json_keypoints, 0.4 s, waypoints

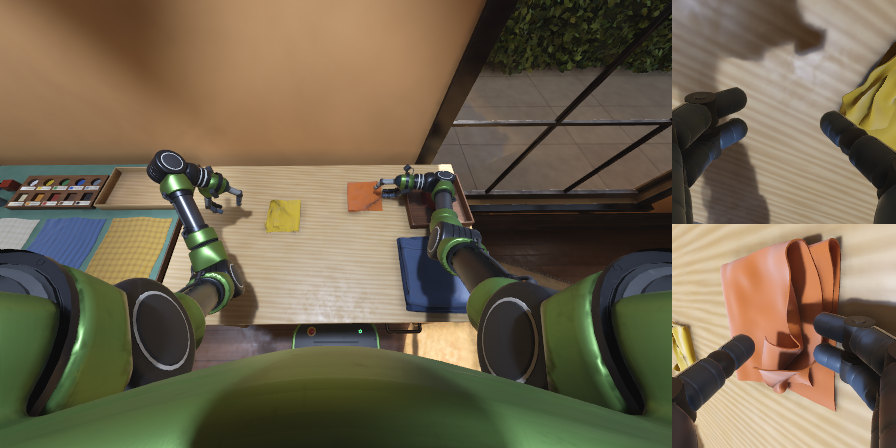R 670 -194 851, 23 67 -70, 0 -72 -69, 40, tips 0 -29 145, 12 28 147, -12 28 147. L 539 388 937, 0 0 -100, 34 -94 0, 50, tips 0 34 145, 12 -33 147, -12 -33 147. Base. Head 0 62. Camera 99 0 1625, 47 0 -88, 0 -100 0
{"right": {"points": [642.9, -274.7, 935.4, 670.3, -172.3, 871.7, 670.5, -215.4, 830.4], "thumb": [0.0, -28.9, 145.4], "index": [11.5, 28.1, 146.7], "middle": [-11.5, 27.7, 146.7]}, "left": {"points": [540.0, 388.9, 1056.8, 551.5, 355.8, 936.8, 527.5, 421.1, 936.7], "thumb": [0.0, 33.8, 145.4], "index": [11.5, -33.1, 146.8], "middle": [-11.5, -32.7, 146.9]}, "base": [0.0, 0.0, 0.000], "head": [-0.002, 1.082]}

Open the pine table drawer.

{"right": {"points": [643.1, -296.4, 944.6, 670.5, -193.9, 881.0, 670.6, -237.4, 839.5], "thumb": [0.0, -29.5, 145.5], "index": [11.5, 28.2, 146.6], "middle": [-11.5, 27.8, 146.6]}, "left": {"points": [539.9, 389.2, 1056.8, 551.4, 355.8, 936.9, 527.4, 421.5, 936.7], "thumb": [0.0, 34.0, 145.4], "index": [11.5, -33.2, 146.8], "middle": [-11.5, -32.8, 146.8]}, "base": [0.0, 0.1, 0.000]}
